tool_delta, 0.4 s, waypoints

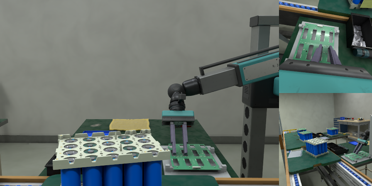R 155 389 1034, -1 76 -65, -100 0 2, 31. Camera 425, 0 16 99, 100 0 0

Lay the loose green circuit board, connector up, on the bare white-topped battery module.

R499500501500499499469
